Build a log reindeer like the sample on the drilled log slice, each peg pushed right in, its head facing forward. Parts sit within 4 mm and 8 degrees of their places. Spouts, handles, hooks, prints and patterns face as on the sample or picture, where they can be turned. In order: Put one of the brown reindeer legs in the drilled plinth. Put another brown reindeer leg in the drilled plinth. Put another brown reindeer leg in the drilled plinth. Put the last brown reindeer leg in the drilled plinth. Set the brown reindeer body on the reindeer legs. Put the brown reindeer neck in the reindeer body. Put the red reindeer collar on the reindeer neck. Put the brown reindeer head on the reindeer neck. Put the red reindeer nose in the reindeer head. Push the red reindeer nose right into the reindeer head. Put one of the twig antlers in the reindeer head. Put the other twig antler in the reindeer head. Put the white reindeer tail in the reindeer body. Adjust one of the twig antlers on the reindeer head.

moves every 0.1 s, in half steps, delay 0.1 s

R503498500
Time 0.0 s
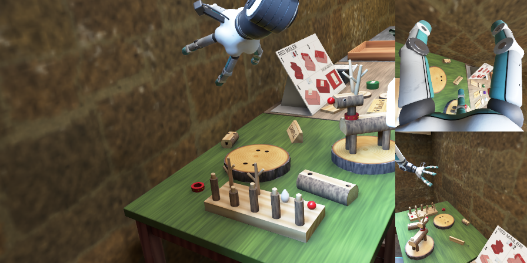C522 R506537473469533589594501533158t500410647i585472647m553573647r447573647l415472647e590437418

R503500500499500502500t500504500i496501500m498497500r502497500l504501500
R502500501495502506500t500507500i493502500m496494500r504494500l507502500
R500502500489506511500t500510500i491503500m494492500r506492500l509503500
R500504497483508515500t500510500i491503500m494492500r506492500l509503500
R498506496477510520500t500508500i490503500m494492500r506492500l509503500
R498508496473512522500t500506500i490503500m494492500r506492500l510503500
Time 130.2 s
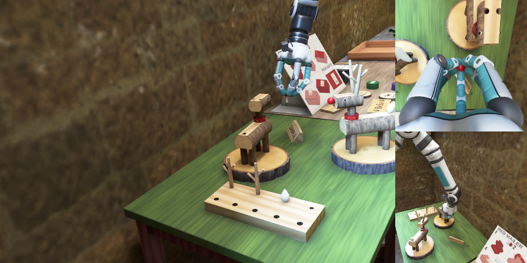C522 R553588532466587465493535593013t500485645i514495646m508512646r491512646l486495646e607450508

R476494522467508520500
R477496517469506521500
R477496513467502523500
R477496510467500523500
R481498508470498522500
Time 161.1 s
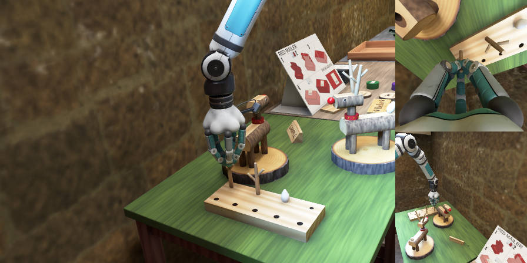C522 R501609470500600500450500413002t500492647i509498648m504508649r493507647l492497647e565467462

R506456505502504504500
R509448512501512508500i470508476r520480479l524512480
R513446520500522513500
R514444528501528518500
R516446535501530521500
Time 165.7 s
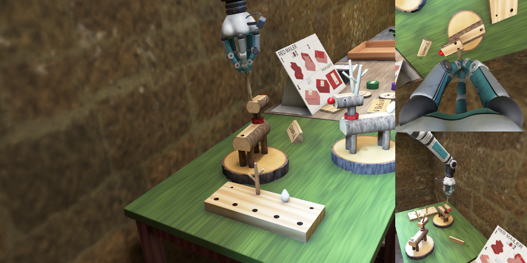C522 R522562515504600494408506539001t500492647i508497648m506507649r496508647l492498647e593440480

R504516498499502502500t502519488i471516474
R504518498t502519488
R506520499500500500500t502521486i469516471m479469470r517474476l525506481
R506520499t502524484i466517467m477467466r519472472l528507478
Rt502526481i464517463m476465463r521470468l530509475
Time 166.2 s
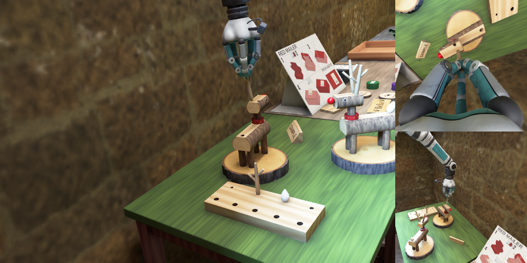C522 R522566515503600494408506540001t500493647i508498648m505508649r495508647l492498646e591442480

Rt502526482
Rt502525482
R506506499t502525482
Rt502525482
Rt502525482
Rt502525482
Rt502525482l529509475
Rt502525482
Rt502525483l529509476
Rt502525482m476464462
R504506501500498497500t502525482
R502506504498498493500t502525482
R498506509494498488500t502525482
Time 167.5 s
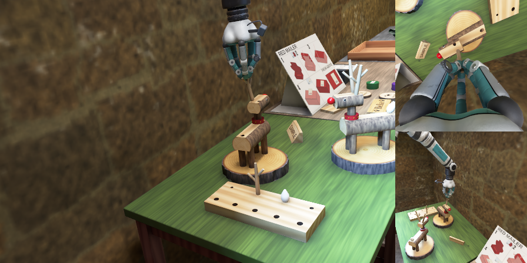C522 R522566515506600493408508539001t500493647i508498647m505508649r495508647l492498646e590443481

R496504512492498484500t502525482i464517464
R493504512492496481500t502525482
R494502511492496481500t502525482
R498502509494498485500t502525482
R500500507496498489500t501519487i471512475m481471473r518476477l523507483
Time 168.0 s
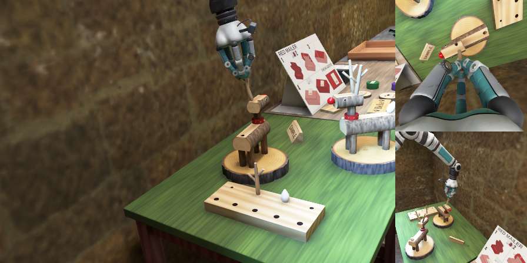C522 R520567518520597487410523536001t500493647i508498647m505508649r495508647l492498647e583452485

Rt500507496i489505493m493489493r507491494l508503495
Rt500499500i501500500m500500499r500501500l500500499
R504500501500500500500m500501499l500500499
R504500501m500500498r500500499l500500499
Rt500500499i500501499m500500499r500500499l499500500
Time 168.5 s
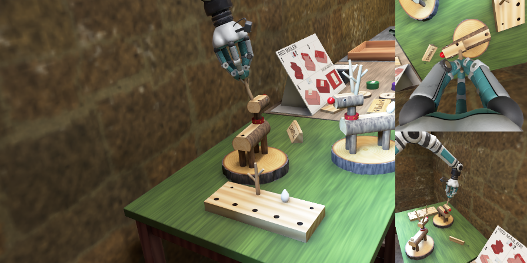C522 R520567519523596486410527535006t500490648i510497648m506510649r494510648l490497647e582453486

Rt500498499i502500499m501501499r498501499l498499500
Rt500495499i505498499m504504498r496504499l495498500
Rt500494500i505498499m505505498l495498500
R503498500t500496500m503503499r498502500
Rm501501500l498499500
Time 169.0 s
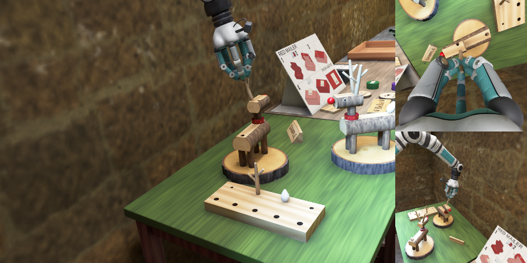C522 R520567519523596486410527535017t500484647i515496647m510514647r490514647l485496647e582453486

Rm499499500
Ri500499500
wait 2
R500486503
R498474503t500499500i501500500m501501500r500501500
R496466502502498504500
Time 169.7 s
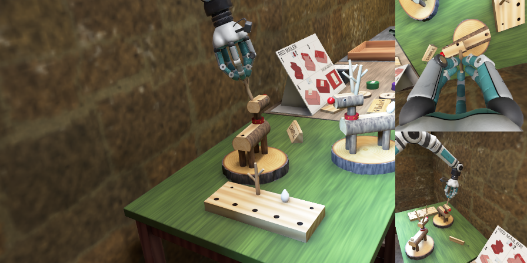C522 R519565519523596486410527535017t500484647i516495647m510513647r490514647l484495647e582453486

R494466498504494508500
R496470492506486515500
R498478483507480520500
R500486474509478525500
R502494468509476527500
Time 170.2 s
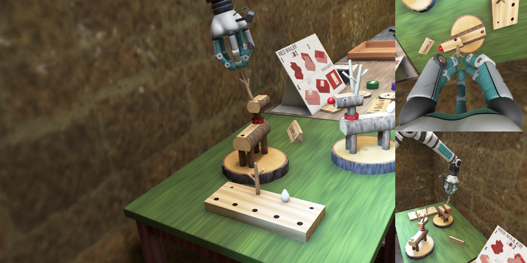C522 R517559516510599494403511524019t500483647i517495647m510514647r490514647l484495647e589444480

R502502464512474527500
R504508462513472525500
R503514460512472524500
R503518460513472523500
R505520461514470521500
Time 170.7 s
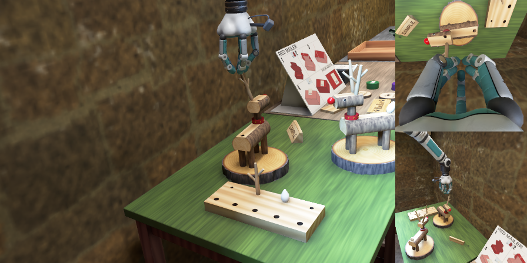C522 R516561507489599503401489501019t500483647i517495647m510514647r490514647l484495647e597435472

R505522458513468520500
R506526456512468517500
R506528456512468514500
R506528456511466511500
R505526458511468509500
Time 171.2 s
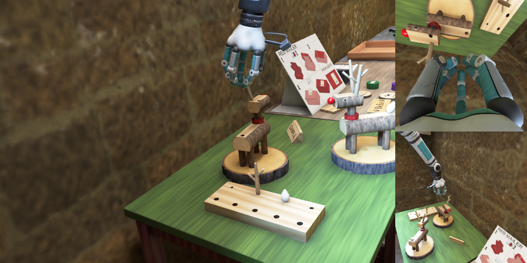C522 R516569494471595509409475466019t500483647i517495647m510514647r490514647l484495647e599433467

R504522465509474505500
R504518472506478502500
R504518475506480499500
R504520472506478499500
R503526467505472496500
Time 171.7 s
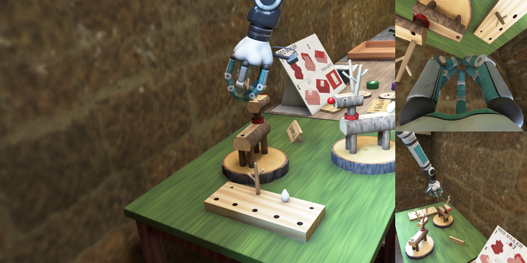C522 R516575486467594509419477446019t500483647i517495647m510514647r490514647l484495647e596434465

R503530460506466495500
R504534455506464492500
R504534455506464489500
R503534457505464486500
R503532460504464485500
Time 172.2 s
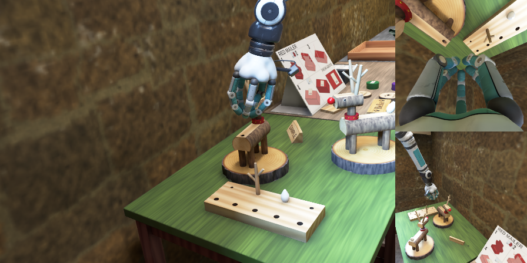C522 R516584476472596505437486423019t500483647i517495647m510514647r490514647l484495647e588439462

R502532461502466484500
R502534461502466484500
R502534461502466484500
R504534462501466483500
R504532468501468483500
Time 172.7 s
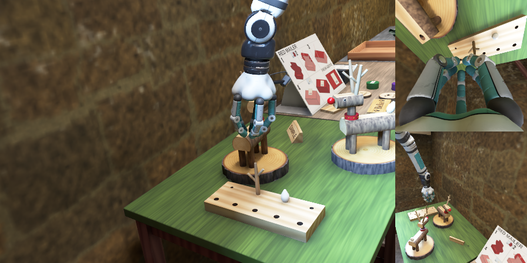C522 R517593465486599501464496407019t500483647i517495647m511514647r490514647l484495647e580446458

R504532472501470486500
R503528477501474488500
R502524481500478490500
R501518488500484493500
R503512492501490496500
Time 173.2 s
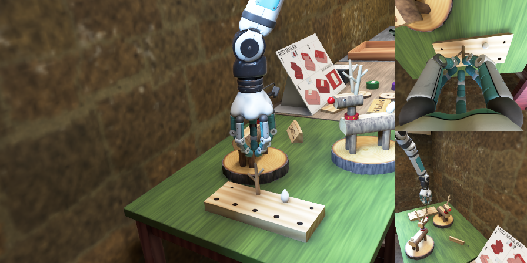C522 R517601458499600500487500401019t500483647i517495647m511514647r490514647l484495647e573453456

R502504497
R504500498
R503498500
hold
hold
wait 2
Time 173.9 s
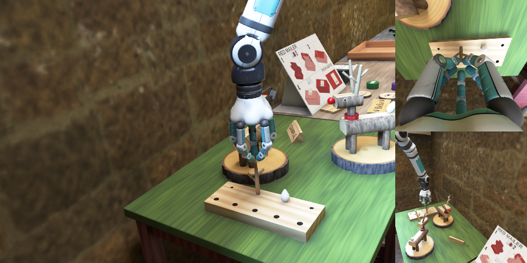C522 R517603457500600500490500400019t500483647i517495647m511514647r490514647l484495647e573454455

R503506500
R503516500
R502526501
R502532501
R502530501
R504520501
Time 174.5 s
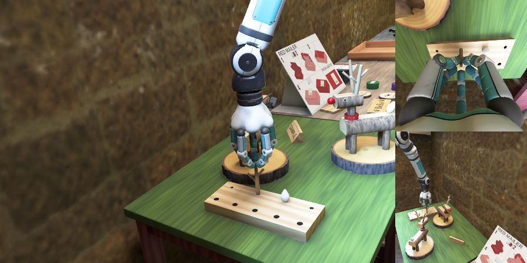C522 R517609458500600500490500400019t500483647i517495647m510514647r490514647l484495647e569459455

R504508501
hold
hold
Rt500505500i496501500m498497500r502497500l503501500
Rt500506500i494502500m497496500r503495500l505501500
Rt500506500m497496500
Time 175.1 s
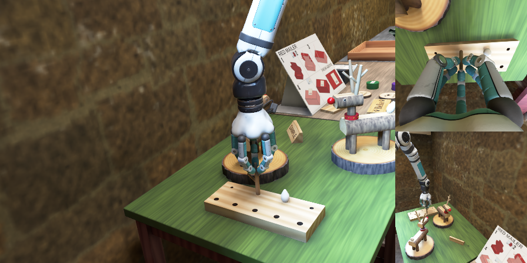C522 R517611458500600500490500400015t500485647i515495647m510513647r491513647l485495647e569460455

Rt500506500i494502500m497495500r503495500l505502500
Rt500506499i494502499m497495499r504495499l505502499
Rt500507499i492502501m496495499r504495499l506502499
Rt500503498i492502500m497496500r504494501l508502501
Rt500503499i496501498m498498499r502497499
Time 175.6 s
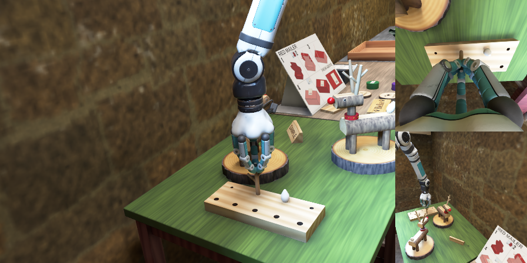C522 R517611458500600500490500400005t500491648i510497650m507509648r494509649l490497648e569460455

Rt500513492i481506487m490486489r510485488l515504489
R503502500t500523485i468510474m483476478r518475475l528509474
Rt500529478i460512463m478470468r523469465l535511463
Ri461512464m479471469l534512466
R503496500t500527480i462512466r522470467l534512468
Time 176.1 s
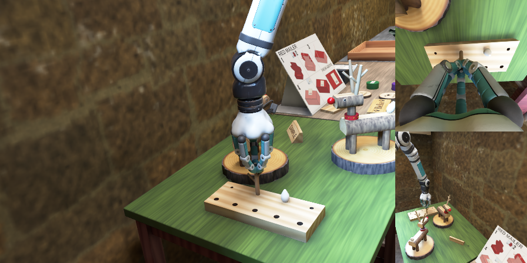C522 R517611458500600500490500400001t500493647i508498649m505508647r494508648l492497647e569460455

R502486501
R502474501
R503460502499502502500
R505452504499508504500
R507448508501518508500
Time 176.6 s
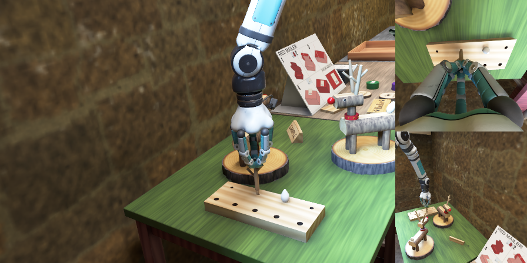C522 R517604458498600500488500401001t500493647i508499648m505508647r494507648l492497647e572455456

R509448515500526513500
R511450521499532514500i462510465m480471470r523471467l533513468
R513452525499534514500
R514454528499534514500
R514456531499534514500
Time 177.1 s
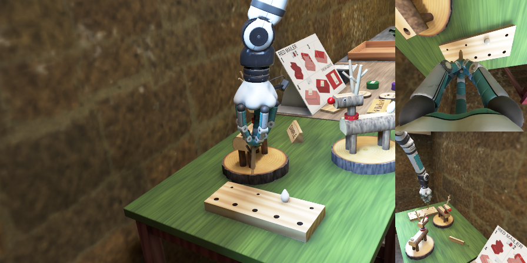C522 R519592463487599501464497407001t500493647i508499648m505508647r494507647l492497647e583443458

R514458534497534513500
R516460535496534515500
R516460535495536514500
R516460535496536512500
R516462538497536510500t500526481r524471467l533514467
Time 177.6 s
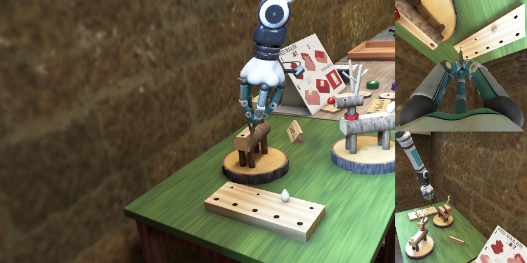C522 R522582472476597504436487424001t500493647i508499648m505508647r494508647l492497647e594435461

R516464538495536509500
R516466538494534508500
R513468535495530506500
R511474529496524505500
R509480522496520502500
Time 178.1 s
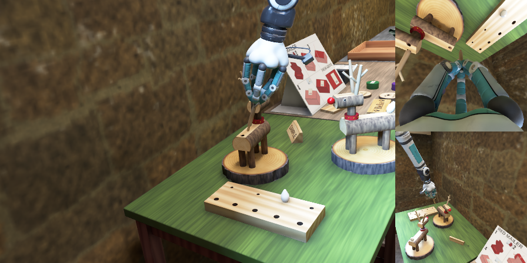C522 R525573481470595508418479447001t500493647i508499648m505508647r494508647l492498647e602430462

R510480523496522499500i461509465r524471468l533515468
R511476529496524499500
R512472534494528498500
R514470538494534495500
R514468541493536492500
